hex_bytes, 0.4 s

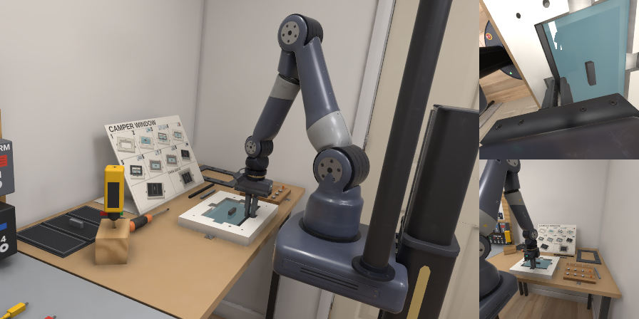R 83 446 1043, -1 100 0, -92 -1 39, 8. Base. Camera 481, 3 25 97, 99 -11 0

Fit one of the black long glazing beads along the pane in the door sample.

8017F88008027F7800D0E800800800
